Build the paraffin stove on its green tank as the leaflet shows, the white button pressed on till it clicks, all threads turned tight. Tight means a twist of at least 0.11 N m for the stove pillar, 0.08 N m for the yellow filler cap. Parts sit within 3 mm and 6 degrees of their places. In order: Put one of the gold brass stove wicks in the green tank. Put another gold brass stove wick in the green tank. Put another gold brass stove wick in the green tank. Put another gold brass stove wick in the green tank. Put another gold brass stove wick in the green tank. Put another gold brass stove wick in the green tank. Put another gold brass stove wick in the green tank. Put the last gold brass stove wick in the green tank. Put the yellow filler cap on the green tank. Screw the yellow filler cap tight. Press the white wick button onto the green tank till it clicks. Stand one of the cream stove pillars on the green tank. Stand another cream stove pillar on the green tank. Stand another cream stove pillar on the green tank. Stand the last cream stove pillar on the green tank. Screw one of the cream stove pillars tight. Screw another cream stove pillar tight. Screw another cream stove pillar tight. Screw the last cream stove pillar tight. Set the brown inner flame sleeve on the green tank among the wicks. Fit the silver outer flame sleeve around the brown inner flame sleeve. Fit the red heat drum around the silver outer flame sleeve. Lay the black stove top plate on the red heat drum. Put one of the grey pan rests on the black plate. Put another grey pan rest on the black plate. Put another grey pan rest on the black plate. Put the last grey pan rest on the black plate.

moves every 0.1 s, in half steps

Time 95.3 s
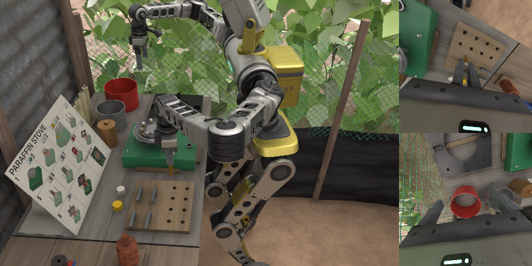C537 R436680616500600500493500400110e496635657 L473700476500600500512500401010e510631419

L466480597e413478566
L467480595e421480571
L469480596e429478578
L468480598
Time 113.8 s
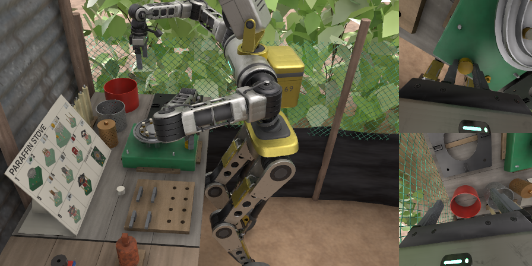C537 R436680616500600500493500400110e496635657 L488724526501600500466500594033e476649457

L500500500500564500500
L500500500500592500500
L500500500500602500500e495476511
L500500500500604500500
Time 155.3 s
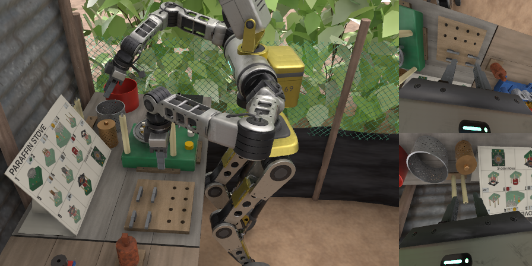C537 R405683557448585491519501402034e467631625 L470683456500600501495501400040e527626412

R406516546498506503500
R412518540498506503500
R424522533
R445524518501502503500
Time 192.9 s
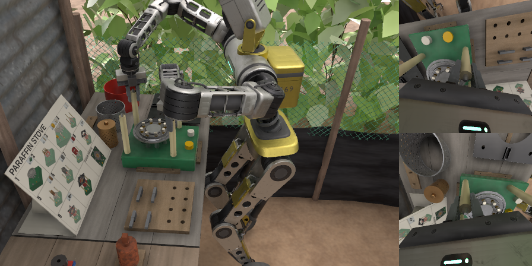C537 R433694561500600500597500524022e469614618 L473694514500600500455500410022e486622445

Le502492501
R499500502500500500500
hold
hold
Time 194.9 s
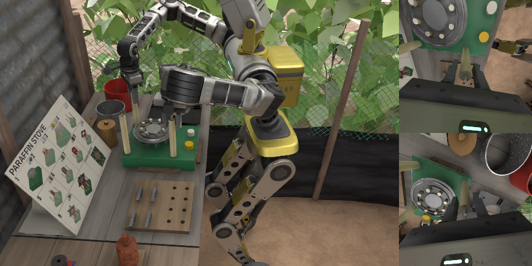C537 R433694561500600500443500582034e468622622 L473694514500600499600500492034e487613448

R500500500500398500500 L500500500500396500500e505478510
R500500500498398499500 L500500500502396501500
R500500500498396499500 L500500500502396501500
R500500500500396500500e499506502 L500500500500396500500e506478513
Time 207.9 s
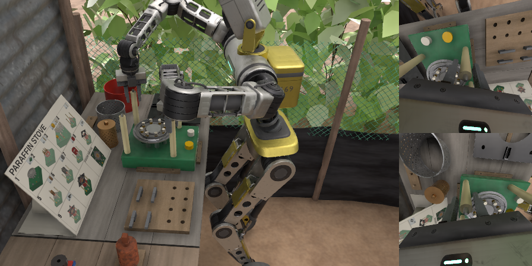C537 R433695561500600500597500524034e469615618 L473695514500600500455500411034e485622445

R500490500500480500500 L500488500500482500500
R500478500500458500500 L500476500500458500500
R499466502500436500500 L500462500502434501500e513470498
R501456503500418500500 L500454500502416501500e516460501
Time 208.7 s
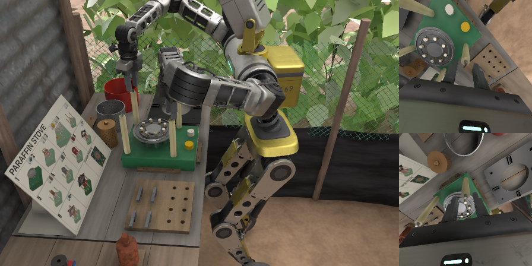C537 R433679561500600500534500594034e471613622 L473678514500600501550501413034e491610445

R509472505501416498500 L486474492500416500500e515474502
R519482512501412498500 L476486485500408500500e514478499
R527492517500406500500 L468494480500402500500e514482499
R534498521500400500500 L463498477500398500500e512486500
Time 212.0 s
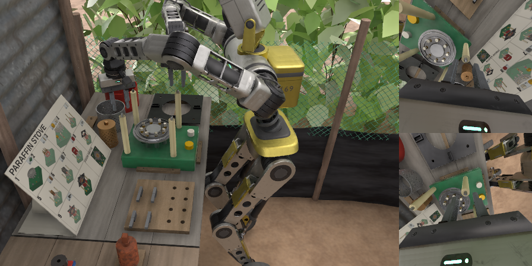C537 R477677558500600500599500483034e471625629 L430676517501600500407501463034e484602475

R498564499 L498566499
R498566499 L500568500
R500560500 L500560500502498501500
R500546500 L500546500
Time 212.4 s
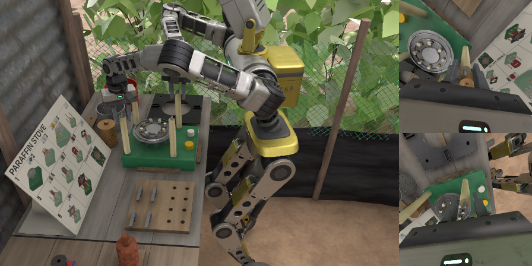C537 R477690558500600500599500483034e469633629 L429690517500600500407500463034e481608475

R500526500 L500524500
L500508500
hold
R500498500498500499482 L500500500500500500482
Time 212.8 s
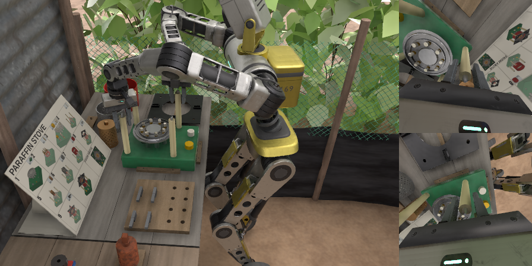C537 R477694558500600500599500483034e469635629 L429694517500600500407500462034e480609475

hold
hold
hold
hold
hold
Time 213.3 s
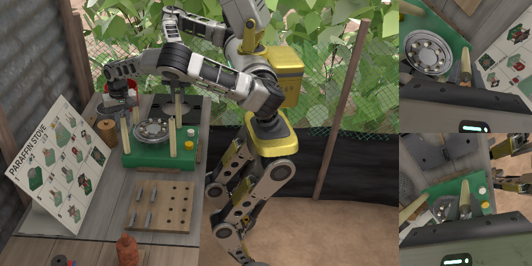C537 R477694557500600500599500483022e469635629 L429694517500600500407500462022e480609475

R500500500500546500500e501492498 L500500500499544502500
R500502500500590500500 L500502500499588502500e491526473
R500502500500608500500 L498502499500606500500
R500502500500608500500 L498502499500606500500
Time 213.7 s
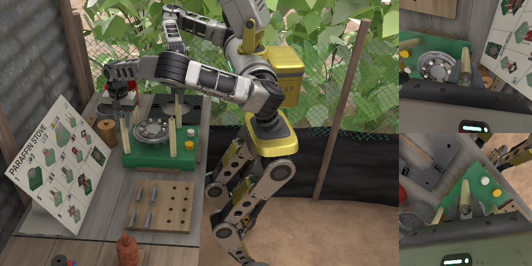C537 R477694558500600500569500428022e469633629 L429694517500600500403500523022e479613471

R500502500500608500500e500492496 L500502500500606500500
R500502500500608500500 L500502500500608500500
R500502500500610500500 L500502500500608500500
R501502498500610500500 L500502500500606500500
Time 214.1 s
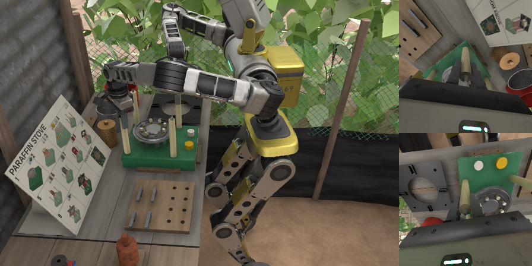C537 R477694558500600500495500400022e469632629 L429694517500600500449500586022e478618468

R501502498500608500500e500492500 L500502500500606500500
R501502498500608500500 L500502500500608500500
R501502498500608500500 L500502500500608500500
R501502498500608500500e500488496 L500502500500606500500
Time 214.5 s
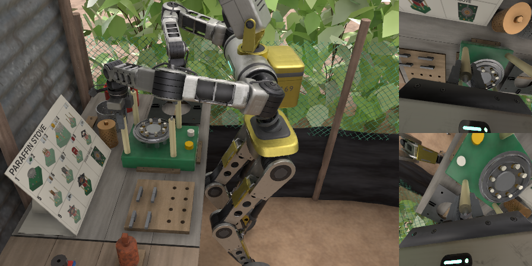C537 R477694558500600500432500427022e469631629 L429694517500600500516500599022e477622466

R501502498500608500500 L500502500500606500500
R499502497500610500500 L501502498500606500500
R499502497500610500500 L499502497500608500500e499510494
R499502497500608500500 L499502497500608500500
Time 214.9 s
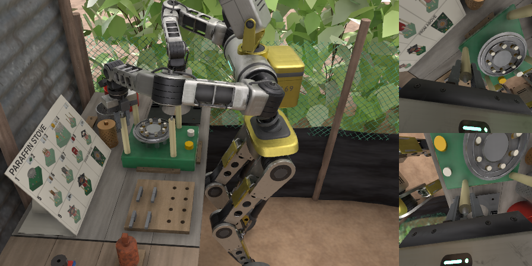C537 R477694558500600500400500510022e470629629 L429694517500600500587500549022e476625465

R499502497500608500500 L498500499500606500500
R499502497500608500500e500490496 L498500499500606500500
R499502497500610500500 L499502497500606500500
R499502497500610500500 L499502497500608500500
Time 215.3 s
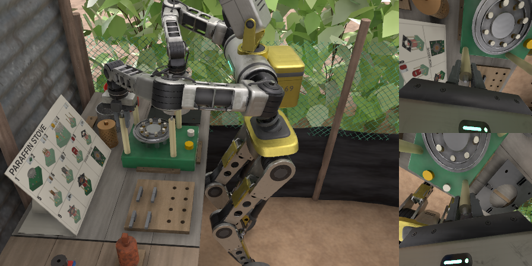C537 R477694558500600500439500579022e470627629 L430694517500600500596500472022e476627463

R498502496500608500500e500490496 L498502499500608500500
R497502498500608500500 L498502499500606500500
R497502498500608500500 L498502499500606500500e501502498
R498502499500610500500 L498502499500608500500
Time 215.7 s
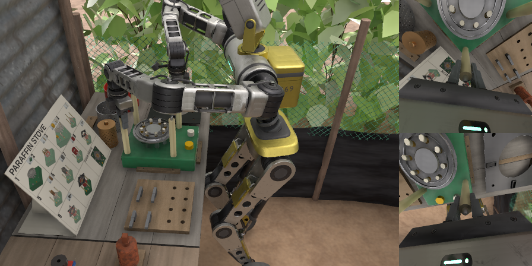C537 R477694558500600500514500599022e470626628 L430694517500600500547500412022e476629463

R498502499500610500500 L498500499500608500500
R498502499500608500500e502488497 L498500499500606500500
R498502499500608500500 L498500499500606500500
R498502499500602500500 L498500499500600500500
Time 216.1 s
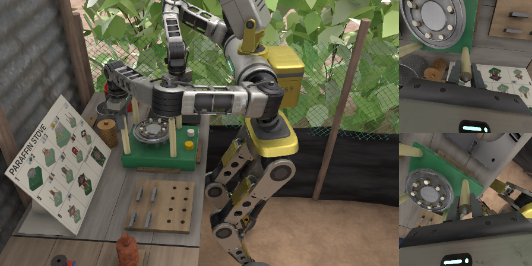C537 R477694558500600500581500558022e471623628 L430694517500600500470500405022e476631462

R498502499500564500500 L498500499499562502500
R498502499500524500500 L498500499499522502500
hold
hold
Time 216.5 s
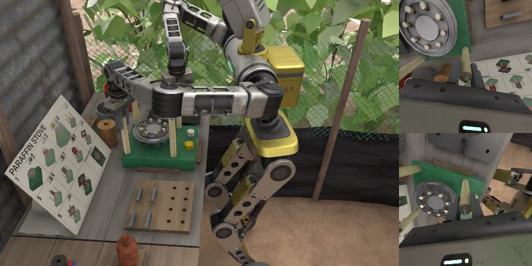C537 R477694557500600500591500541022e471623628 L430694517500600500453500412022e476632462

R500502500500498500512 L498500499500500500512
hold
hold
hold
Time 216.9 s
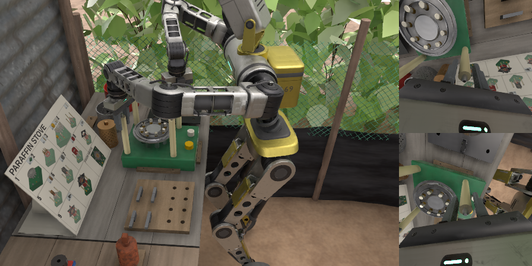C537 R477694557500600500591500542034e471623628 L429694517500600500453500412034e476632462

R500500500500492500500 L499500502499492502500
R500498500500456500500 L499500502500456500500
R499498502500418500500e500502500 L500498500500418500500
R499498502500400500500 L500498500500400500500
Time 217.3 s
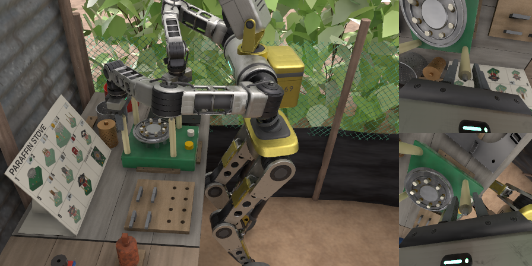C537 R477694558500600500567500574034e470624628 L429694517500600500492500400034e476632462

R498500499500398500500 L502500501500398500500
R500500500500396500500 L500500500500396500500e502486504
R500500500500396500500 L500500500500396500500
R500500500500396500500e499504502 L500500500500396500500
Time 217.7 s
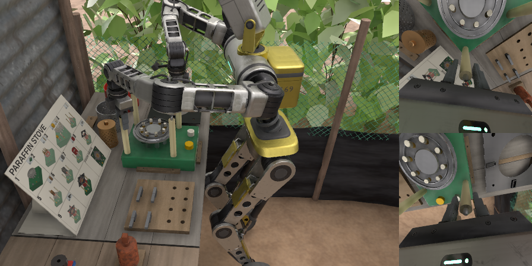C537 R477694558500600500496500600034e470626628 L429694517500600499564499423034e476629463

R500500500500396500500 L500500500500396500500
R500500500500396500500 L500500500500396500500
R500500500500396500500 L500500500500396500500
R500500500500396500500e499504502 L500500500500396500500
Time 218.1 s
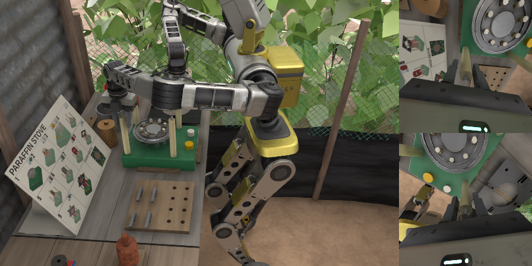C537 R477694558500600500427500568034e470628628 L429694517501600499600499490034e476627464

R500500500500396500500 L500500500502396501500
R500500500500396500500 L500500500502396501500
R500500500500396500500 L500500500500396500500e503482507
R500500500500396500500 L500500500500396500500
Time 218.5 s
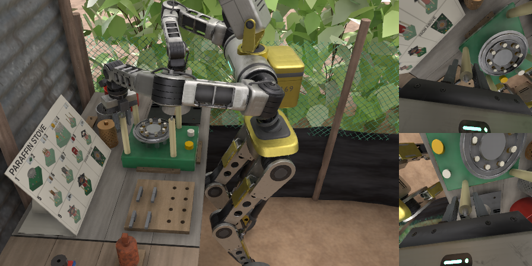C537 R477694558500600500400500497034e469629629 L429694517500600500578500563034e476625464

R500500500500396500500e500502500 L500500500500396500500
R500500500500396500500 L500500500500396500500
R500500500500396500500 L500500500500396500500
R500500500500398500500 L500500500500396500500
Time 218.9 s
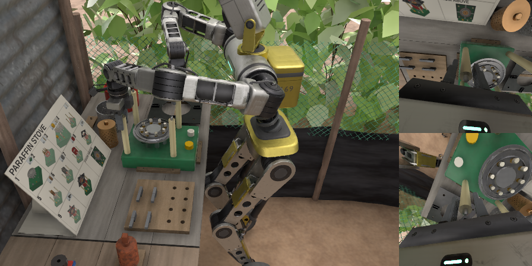C537 R477694558499600500424500435034e469631629 L429694517500600500521500598034e477622466

R500500500500398500500e500504500 L500500500500396500500
R500500500500396500500 L500500500500396500500
R500500500500396500500 L502500501500396500500
R500502500500396500500 L502500501500396500500e504480512
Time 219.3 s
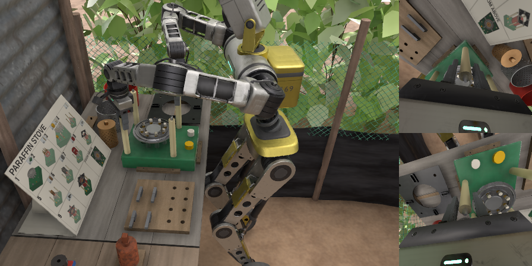C537 R477694558499600499500499400034e469632629 L430694517500600500438500579034e478619467

R500500500500396500500 L500500500500396500500
R500500500500396500500e500502500 L500500500500396500500
R500500500500396500500 L500500500500396500500
R500500500500396500500 L500500500500396500500
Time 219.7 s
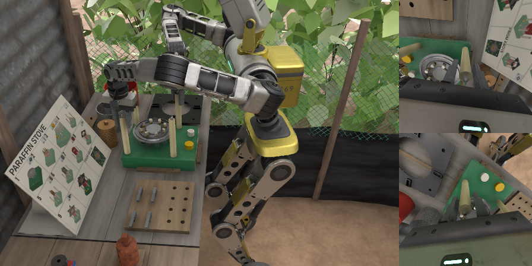C537 R477694558500600499570499429034e469633630 L429694517500600500401500513034e479614470

R500500500500404500500 L500500500500402500500
R500500500500440500500 L500500500500440500500
R500500500502478501500 L498500499500478500500
hold
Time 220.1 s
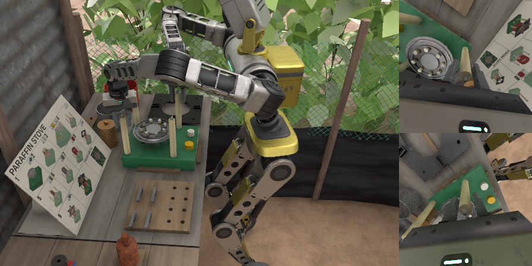C537 R477694558500600500591500459034e469635629 L429694517500600500403500475034e479612472

R500500500500500500481 L500500500500500500481
hold
R500500500
hold
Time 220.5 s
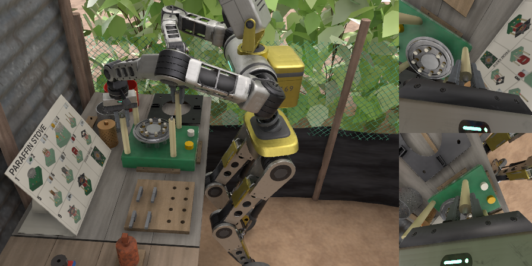C537 R477694558500600500591500459022e469635629 L429694517500600500403500476022e479612472

R500500500500508500500 L498498499500508500500
R500500500500546500504e501490498 L500498500500548500500
R500500500500588500500 L500500500500588500500
R500500500500608500500 L500500500500608500500e497514486
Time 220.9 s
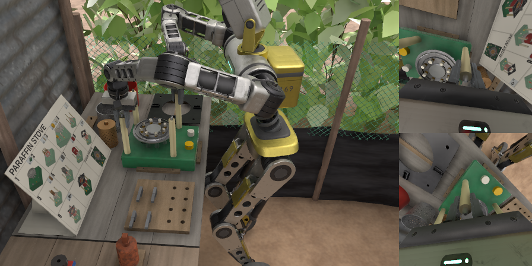C537 R477694558500600500565500424022e469634629 L429694517500600500402500519022e479614470

R500500500500610500500 L500500500500612500500
R500500500500612500500 L500498500500612500500
R500500500500612500500e501490498 L500498500500612500500
R501500498500612500500 L500498500500612500500
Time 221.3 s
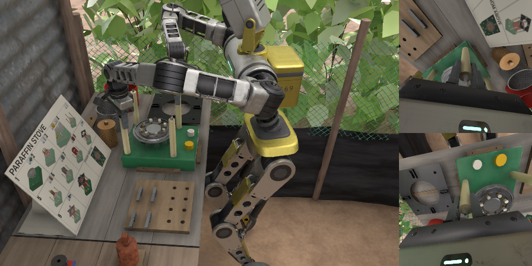C537 R477694558500600500488500401022e469632629 L429694517500600500449500586022e478618468

R501500498500612500500 L500498500500612500500
R501500498500612500500e500494500 L500498500500612500500
R501500498500612500500 L500498500500612500500
R501500498500612500500e500490496 L500498500500612500500
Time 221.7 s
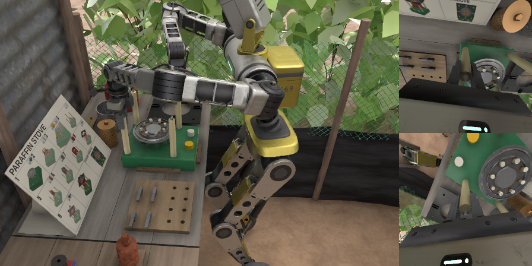C537 R477694558500600500425500434022e469631629 L429694517500600500519500598022e477622465

R501500498500612500500 L500498500500612500500
R499500497500612500500 L499498497500612500500
R499500497500612500500e500490496 L498498499500612500500e499508497
R499500497500612500500 L498498499500612500500
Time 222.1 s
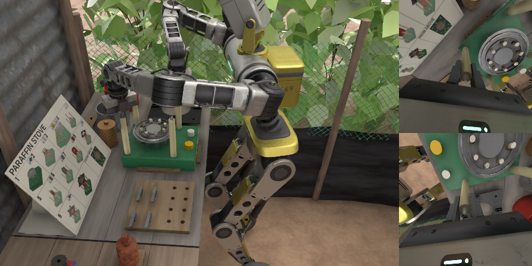C537 R477694558500600500402500522022e470629629 L429694517500600500591500542022e476625464

R499500497500612500500 L498498499500612500500
R499500497500610500500 L499498497500612500500
R499500497500610500500e500488496 L499498497500612500500
R499500497500612500500 L498498499500612500500
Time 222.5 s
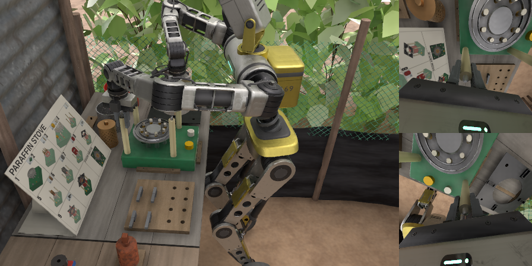C537 R477694558500600500450500587022e470627628 L430694517500600500592500461022e476628463

R499500497500612500500 L498498499499612502500
R498500499500612500500e502490497 L498498499499612502500
R498500499500612500500 L498498499499612502500
R498500499500612500500 L498498499499612502500
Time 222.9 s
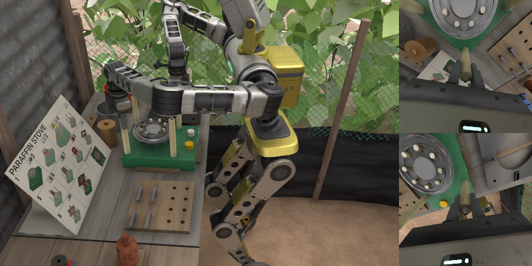C537 R477694558500600500531500595022e470625628 L430694517500600500533500406022e476631462

R498500499500604500500 L498498499499604502500e500498500
R498500499500566500500 L498498499499564502500
R498500499500524500500 L498498499499524502500
R498500499500504500500
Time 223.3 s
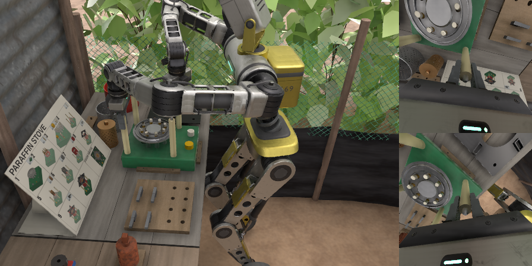C537 R477694558500600500565500576022e470625628 L430694517500600500494500400022e476631462

hold
R498500499500500500512 L498498499499498502512
hold
hold
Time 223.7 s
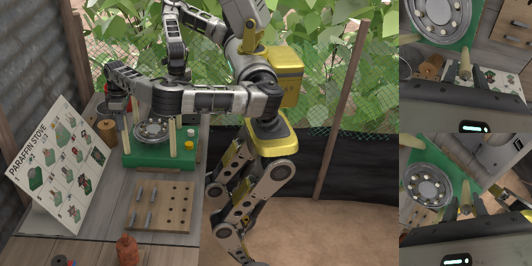C537 R477694557500600500566500575034e470625628 L429694517500600500494500400034e476631462

hold
R502500501500492500500 L500502500500494500500
R502500501500454500500e501496498 L500502500500454500500
R500500500500412500500 L502500501500412500500
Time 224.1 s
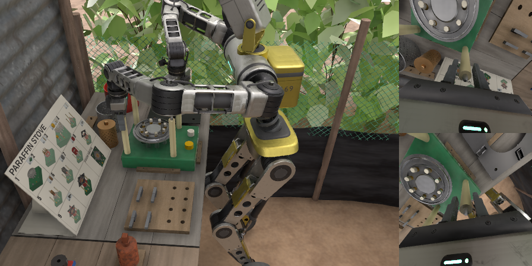C537 R477694558500600500554500584034e470624628 L429694517500600499508500400034e476631462

R500500500500392500500 L502498501500392500500
R500500500500388500500 L500500500500388500500
R500500500500388500500 L500502500500388500500
R499500502500388500500e500506500 L500500500502388501500
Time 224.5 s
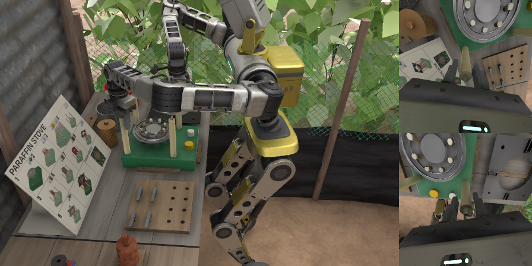C537 R477694558500600500466500594034e470627628 L429694517500600499584499446034e476629463

R500500500500388500500 L500500500502388501500
R500500500500388500500 L500500500500388500500e502486504
R500500500500388500500 L500500500500388500500
R500500500500388500500 L500498500500388500500
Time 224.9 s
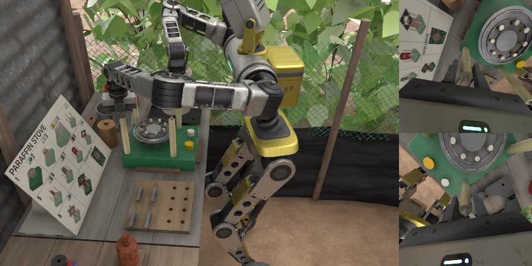C537 R477694558500600500412500547034e469629628 L429694517500600500599500517034e476626464

R500500500500388500500e500504500 L500500500500388500500
R500500500500390500500 L499500502502388501500
R500500500500390500500 L500500500500388500500e503482507
R500500500500388500500 L500500500500388500500
